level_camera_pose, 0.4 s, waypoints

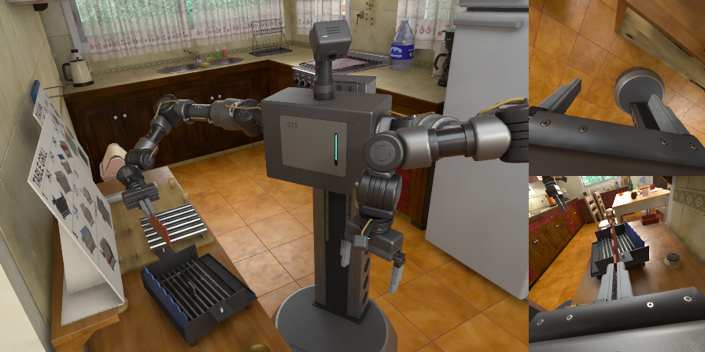R -417 619 1007, 52 24 -82, -85 0 -53, 4. L 184 580 632, -6 100 -2, -69 -3 72, 110. Base. Camera 785, -4 45 89, 100 8 0
R396655502552524418415500447004 L546645408494600498431497572110 B500500500

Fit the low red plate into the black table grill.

R425651480556536426420500440000
